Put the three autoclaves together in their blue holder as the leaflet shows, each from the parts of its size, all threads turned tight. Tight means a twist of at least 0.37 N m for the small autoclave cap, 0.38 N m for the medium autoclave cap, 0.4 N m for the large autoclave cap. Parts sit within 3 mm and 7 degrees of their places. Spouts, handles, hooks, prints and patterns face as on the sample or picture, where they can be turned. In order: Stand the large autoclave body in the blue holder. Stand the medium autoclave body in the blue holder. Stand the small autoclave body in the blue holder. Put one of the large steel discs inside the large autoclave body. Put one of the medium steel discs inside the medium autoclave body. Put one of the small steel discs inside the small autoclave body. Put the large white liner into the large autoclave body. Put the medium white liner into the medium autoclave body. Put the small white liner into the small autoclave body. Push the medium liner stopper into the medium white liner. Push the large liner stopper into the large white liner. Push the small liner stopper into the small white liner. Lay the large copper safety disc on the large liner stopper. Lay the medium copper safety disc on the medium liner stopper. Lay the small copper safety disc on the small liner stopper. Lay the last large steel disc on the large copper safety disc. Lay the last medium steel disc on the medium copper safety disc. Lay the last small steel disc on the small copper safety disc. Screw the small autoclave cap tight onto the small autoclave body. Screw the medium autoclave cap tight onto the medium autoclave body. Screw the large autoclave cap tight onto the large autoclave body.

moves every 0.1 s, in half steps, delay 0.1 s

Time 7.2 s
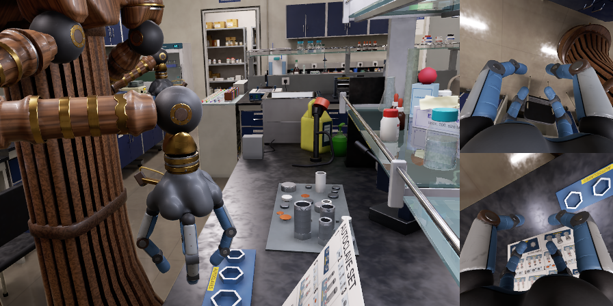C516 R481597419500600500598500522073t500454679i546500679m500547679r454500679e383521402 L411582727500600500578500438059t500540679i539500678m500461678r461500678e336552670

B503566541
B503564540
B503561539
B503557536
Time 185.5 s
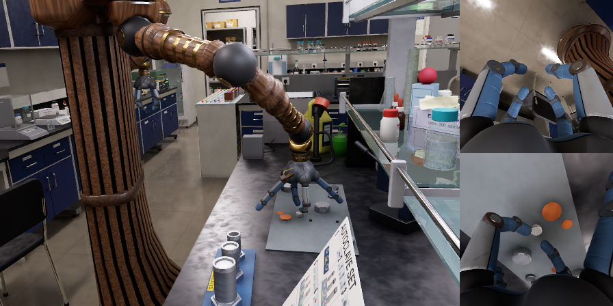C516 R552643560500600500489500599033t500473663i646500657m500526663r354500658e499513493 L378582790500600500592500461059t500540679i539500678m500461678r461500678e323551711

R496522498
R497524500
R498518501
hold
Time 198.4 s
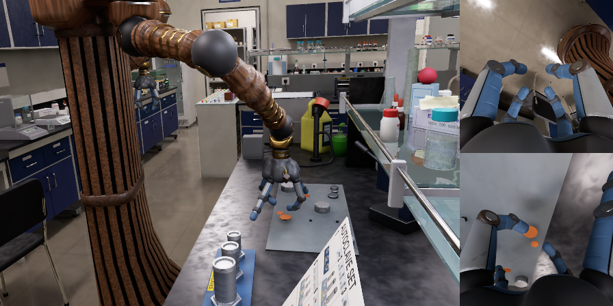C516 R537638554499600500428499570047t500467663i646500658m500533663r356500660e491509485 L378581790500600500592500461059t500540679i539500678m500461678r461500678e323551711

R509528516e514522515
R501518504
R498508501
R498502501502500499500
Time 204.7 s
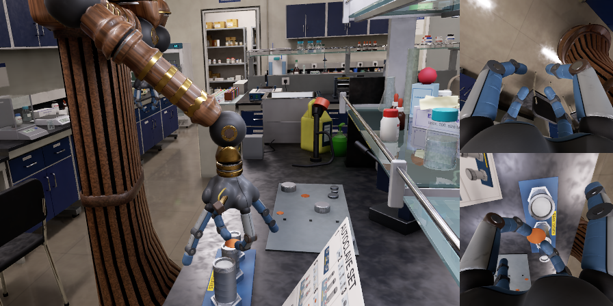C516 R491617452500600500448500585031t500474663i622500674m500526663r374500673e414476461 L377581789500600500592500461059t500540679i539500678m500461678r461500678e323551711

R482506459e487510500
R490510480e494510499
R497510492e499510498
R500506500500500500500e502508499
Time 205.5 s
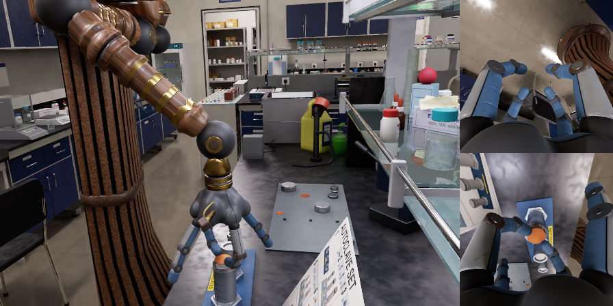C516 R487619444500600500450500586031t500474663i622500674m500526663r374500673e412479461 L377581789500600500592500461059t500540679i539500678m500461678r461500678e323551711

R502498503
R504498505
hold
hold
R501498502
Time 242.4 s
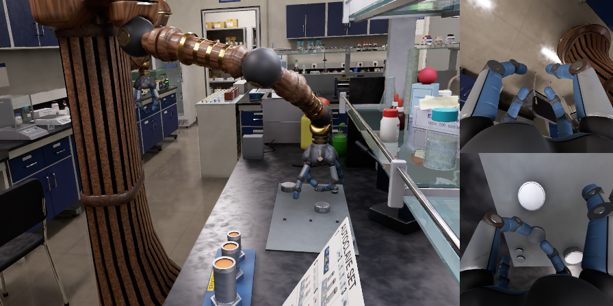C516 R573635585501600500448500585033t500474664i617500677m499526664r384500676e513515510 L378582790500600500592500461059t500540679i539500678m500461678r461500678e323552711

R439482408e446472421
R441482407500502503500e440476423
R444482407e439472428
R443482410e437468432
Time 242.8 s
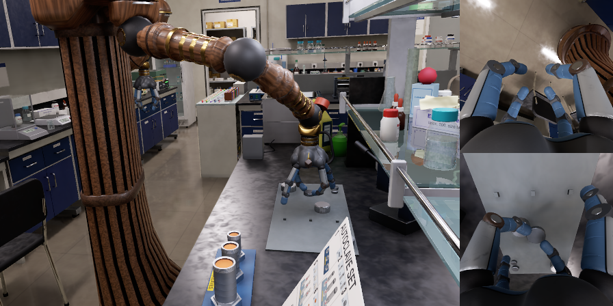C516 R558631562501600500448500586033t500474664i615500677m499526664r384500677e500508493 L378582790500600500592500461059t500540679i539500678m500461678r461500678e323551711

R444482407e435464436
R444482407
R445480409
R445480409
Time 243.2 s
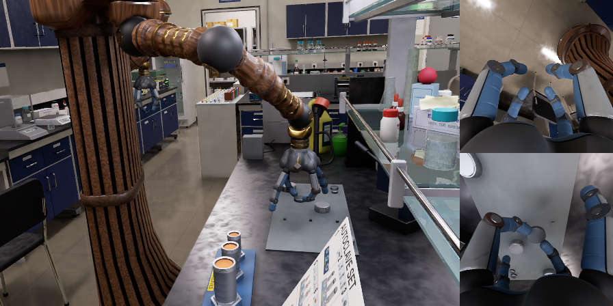C516 R547627544500600500448500586033t500474664i615500677m499526664r384500677e484501479 L378582789500600500592500461059t500540679i539500678m500461678r461500678e323552711

R445482409e421468451
R442482409e425464459
R442480409m502479485e421458461
R445480409e421464467
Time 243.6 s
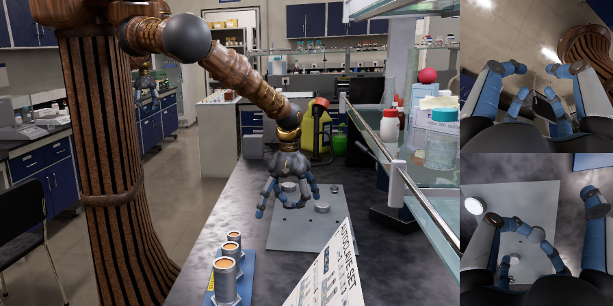C516 R535623524500600500448500586033t500474664i615500677m499526664r384500677e466493469 L378581789500600500592500461059t500540679i539500678m500461678r461500678e323552711

R446482411500502500500e418470471
R443480410e416466475
R443482410e420466480
R445482409e428470487
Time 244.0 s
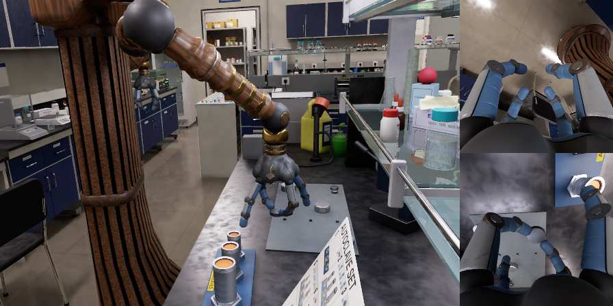C516 R521619501500600500449500586033t500474664i615500677m500526664r384500677e447486463 L378581789500600500592500461059t500540679i539500678m500461678r461500678e323552711

R445484409e427470489
R445486409e430474493
R445486409498502501500
R445490409
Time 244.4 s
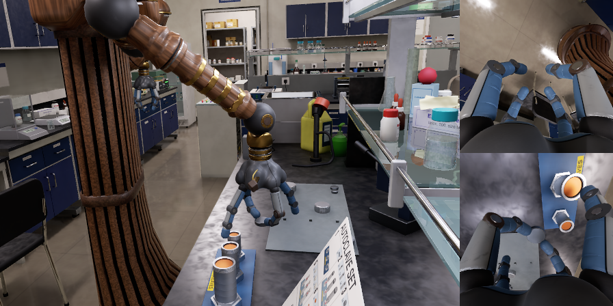C516 R510616482500600500449500586033t500474664i615500677m500526664r384500677e431480461 L378581789500600500592500461059t500540679i539500678m500461678r461500678e323552711

R445494409
R445494409e438488501
R447494412e447492502
R449494415e450498503
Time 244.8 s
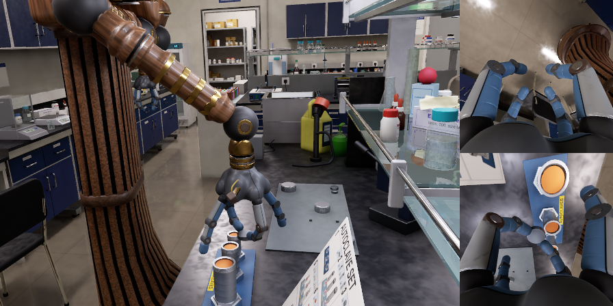C516 R496615459500600500449500586033t500474664i615500677m500526664r384500677e417478461 L377581789500600500592500461059t500540679i539500678m500461678r461500678e323552711

R455498426e460502503
R463500440e470504503
R475504459e481506502
R486510478
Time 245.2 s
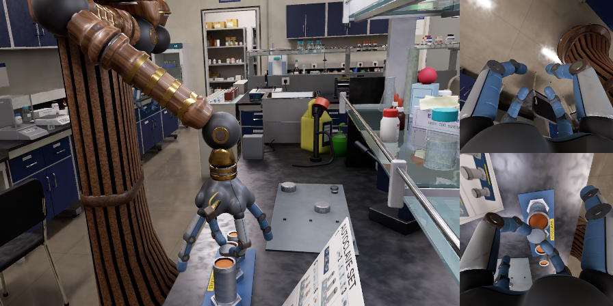C516 R488616446500600500450500586033t500474664i615500677m500526664r384500677e409480461 L377582789500600500592500461059t500540679i539500678m500461678r461500678e323552711

R496510491
hold
hold
hold
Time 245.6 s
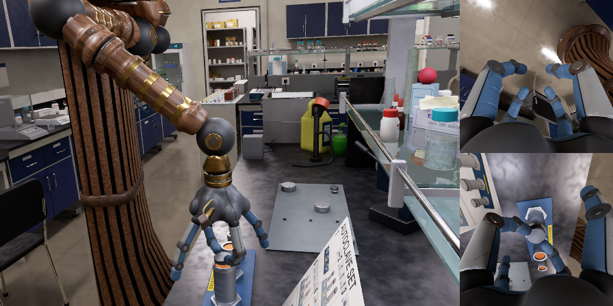C516 R487617444500600500450500586033t500474664i615500677m500526664r384500677e409481461 L377581789500600500592500461059t500540679i539500678m500461678r461500678e323552711

Rt500514490m503479486
hold
R501498504
R502498506
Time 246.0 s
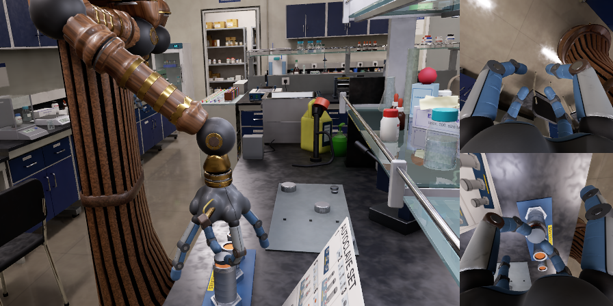C516 R487617444500600500450500586033t500474663i615500677m500526664r384500677e409481461 L377581789500600500592500461059t500540679i539500678m500461678r461500678e323552711

R504498505
hold
hold
hold
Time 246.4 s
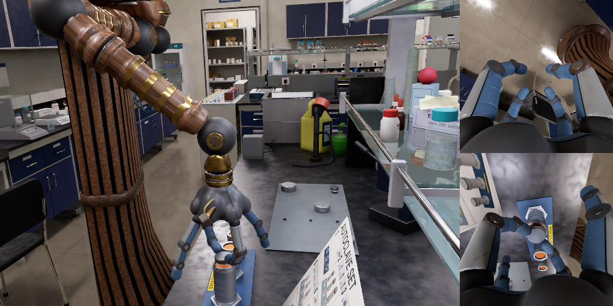C516 R487617444500600500450500586033t500474663i615500677m500526664r384500677e409481461 L377581789500600500592500461059t500540679i539500678m500461678r461500678e323552711

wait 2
R500500503
R501504502
R501506502
R501508502
R500508503
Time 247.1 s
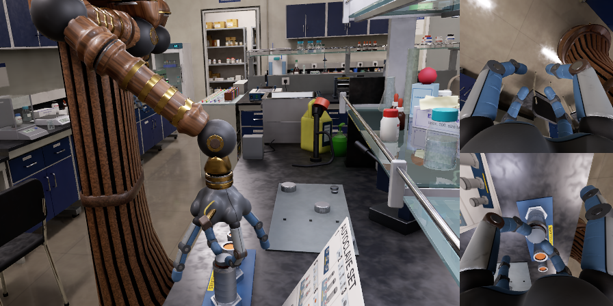C516 R487619444500600500450500586033t500474663i615500677m500526664r384500677e410482461 L377581789500600500592500461059t500540679i539500678m500461678r461500678e323552711

R500506503
R501502502
hold
hold
hold
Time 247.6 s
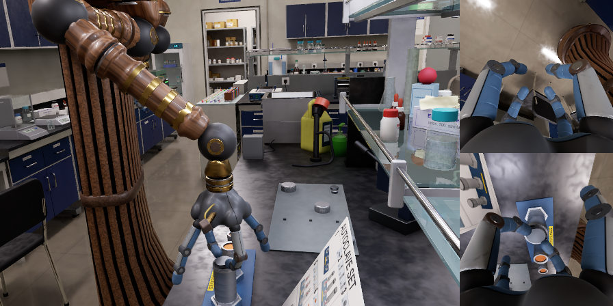C516 R487620444500600500450500586033t500474663i615500677m500526664r384500677e410483461 L377581789500600500592500461059t500540679i539500678m500461678r461500678e323552711

hold
Rt500507495m501489493
R500500503500498500500t500501500m500499500
Rt500499500m500501500
R501498502500498500500t500498500m500502500
Rt500497500m500503500
R502496503500498500500t500496500i510500495m500505500r490500495
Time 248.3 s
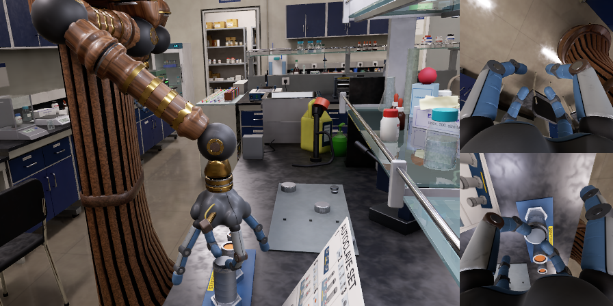C516 R487620444500600500448500586036t500472664i615500677m500528664r384500677e410483461 L377581789500600500592500461059t500540679i539500678m500461678r461500678e323552711

R502486506t500498499i517500491m500503499r481500489
R506474511i517500490r480500488
R515472531i516500489m500500499r482500488e511472502
R529478556i514500489r489500492
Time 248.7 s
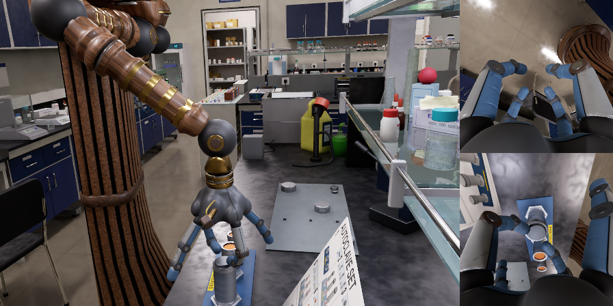C516 R488617446500600500448500585041t500470663i632500668m500531663r365500666e410479461 L377581789500600500592500461059t500540679i539500678m500461678r461500678e323552711

R543486575i511500491r492500494
R551494589
R553498595500498500500e553496498
R553498595i502500499r499500499e559496499
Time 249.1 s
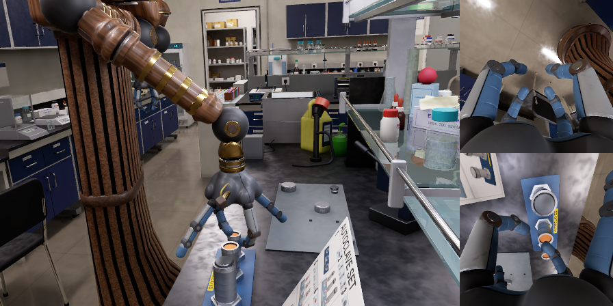C516 R498614463500600500448500585041t500470663i644500658m500530663r355500658e420477461 L377581789500600500592500461059t500540679i539500678m500461678r461500678e323552711

R552498596e560502500
R552498596e564508502
R549502593e565514504
R548506591e562520503
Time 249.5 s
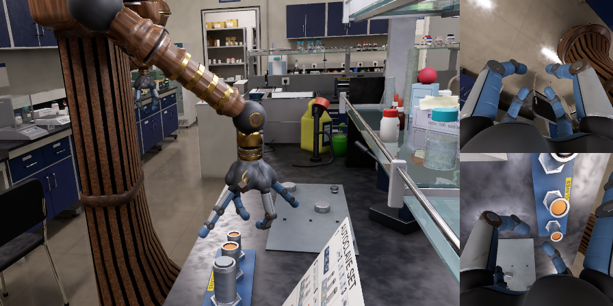C516 R509614484500600500447500585041t500470663i646500657m500530663r354500658e434479461 L378581789500600500592500461059t500540679i539500678m500461678r461500678e323552711

R549510593e570526507
R552512593e576528511
R552516593e575534514
R550514595e575530517
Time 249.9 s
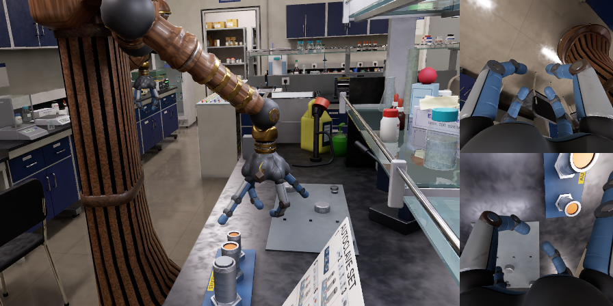C516 R521617504500600500447500585041t500470663i646500658m500530663r354500658e451485464 L378581789500600500592500461059t500540679i539500678m500461678r461500678e323552711

R550514595500498497500e581534525
R549514593e582532529
R549514593
R550514595
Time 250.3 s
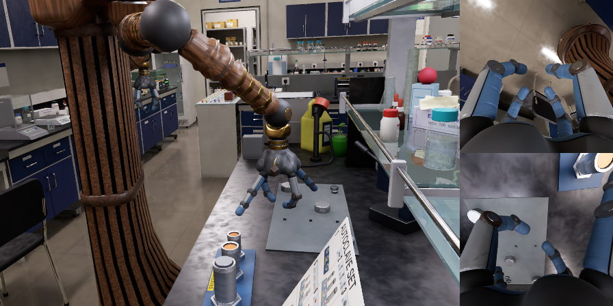C516 R532621525501600500447501585041t500470663i646500658m500530663r354500658e469493470 L378582789500600500592500461059t500540679i539500678m500461678r461500678e323552711

R549514593
R549514593
R549512593e581530555
R549514593
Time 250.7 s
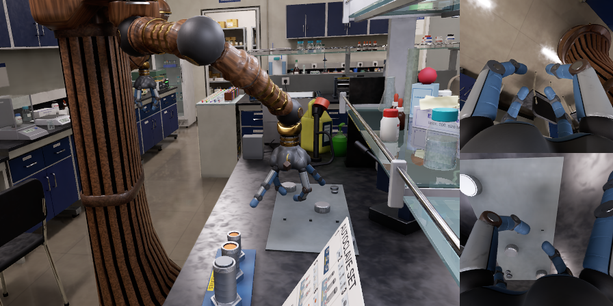C516 R544624546501600500447500585041t500470663i646500658m500530663r354500658e487501481 L378582789500600500592500461059t500540679i539500678m500461678r461500678e323552711

R548514594
R546514593
R548512591e566528568
R548514591500498497500e565524574
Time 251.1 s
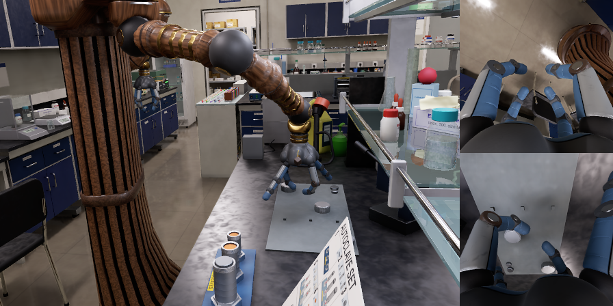C516 R555628566500600500447500584041t500470663i646500658m500530663r354500658e502508495 L378582790500600500592500461059t500540679i539500678m500461678r461500678e323552711

R548514594e560528577
R548514591e556526578
R548514591
R550512590
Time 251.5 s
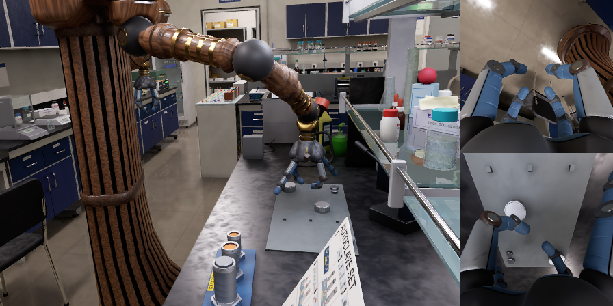C516 R566631587501600500446501584041t500470663i646500658m500530663r354500658e515514513 L378582790500600500592500461059t500540679i539500678m500461678r461500678e323552711

R553512588
R558514584e540524595
R564516579e538518599
R572514573500498497500
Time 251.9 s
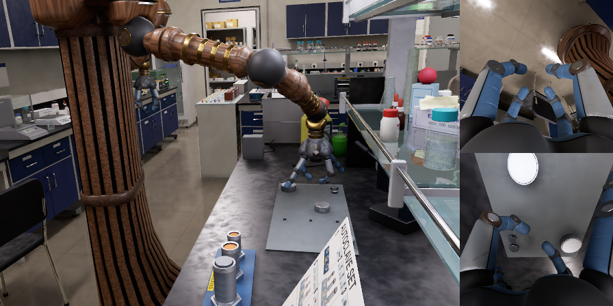C516 R579635607500600500446501584041t500470663i646500658m500530663r354500658e524519534 L378582790500600500592500461059t500540679i539500678m500461678r461500678e323552711

R575514561
R574514549
R561520535
R541526522
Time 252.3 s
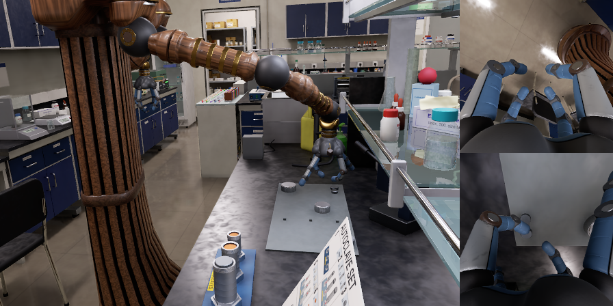C516 R597640621500600499445500584041t500470663i646500658m500530663r354500658e528526555 L378582790500600500592500461059t500540679i539500678m500461678r461500678e323552711

R522524509
R507520500e500508520
R502510496
hold
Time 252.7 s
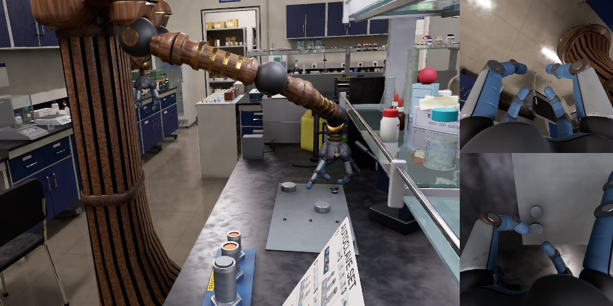C516 R600644623501600500445501584041t500470663i646500658m500530663r354500658e528528561 L378582790500600500592500461059t500540679i539500678m500461678r461500678e323552711

hold
hold
hold
R496498495
R495498494
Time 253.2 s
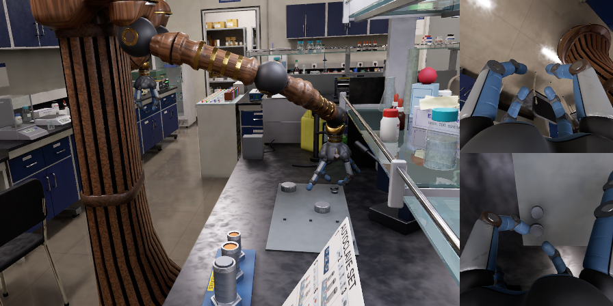C516 R600644622502600500445501584041t500470663i646500658m500530663r354500658e528528561 L378582790500600500592500461059t500540679i539500678m500461678r461500678e323552711

hold
hold
R499498498
hold
hold
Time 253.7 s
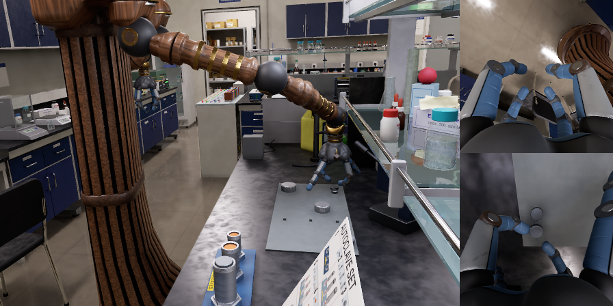C516 R600644622502600500445501584041t500470663i646500658m500530663r354500658e528528560 L378582790500600500592500461059t500540679i539500678m500461678r461500678e323552711

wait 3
R499510498
R497520500
R497522500
R499516498
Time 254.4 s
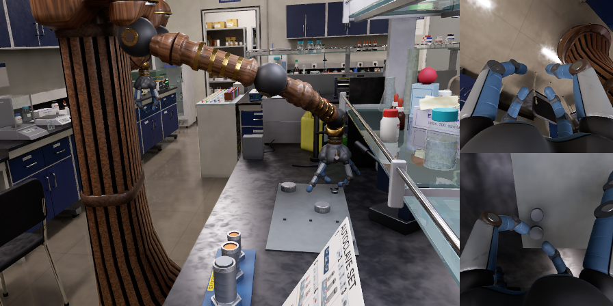C516 R600647622501600500445501584041t500470663i646500658m500530663r354500658e527531562 L378582790500600500592500461059t500540679i539500678m500461678r461500678e323552711

R499508498
hold
hold
hold
hold
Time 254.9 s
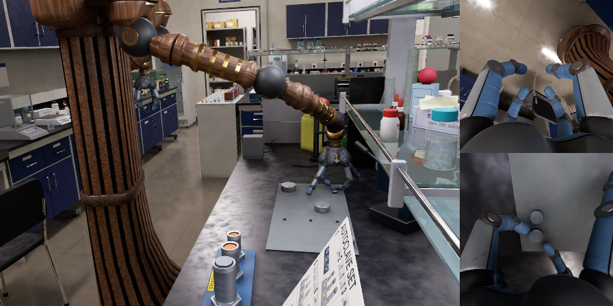C516 R600649622502600500445501584040t500470663i646500658m500530663r354500658e527532563 L378582790500600500592500461059t500540679i539500678m500461678r461500678e323552711

Rt500505500m500495500
hold
Rt500505500m500495500
Rt500505500m500495500
Rt500504500m500495500
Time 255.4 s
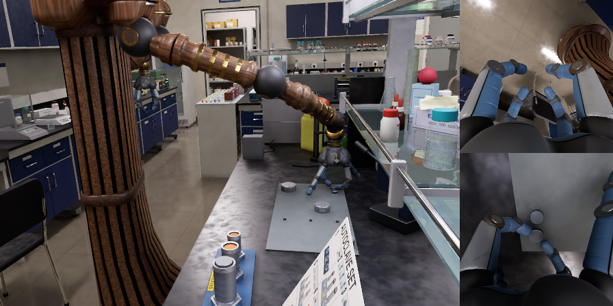C516 R600649622502600500445501584029t500476663i646500658m500525663r354500658e527532563 L378582790500600500592500461059t500540679i539500678m500461678r461500678e323552711

Rt500505500m500495500
Rt500502499m500497498
Rt500506495i497500503m500489492r505500504
Rt500511491i493500506m500482486r507500506
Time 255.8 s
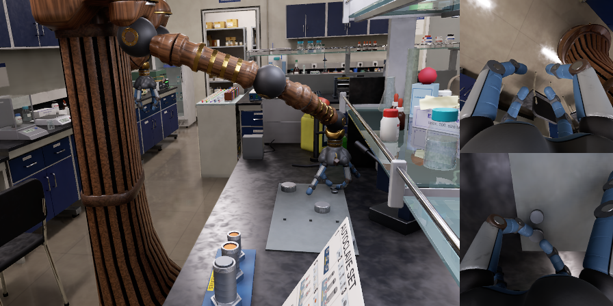C516 R600649622502600500445501584026t500478663i646500658m500523664r355500659e527532563 L378582790500600500592500461059t500540679i539500678m500461678r461500678e323552711

Rt500513490i491500508m500480485r508500506
R499496498i492500506m500479485r508500506
R499494498i492500506r508500506
R499486498t500514490i494500505r508500505
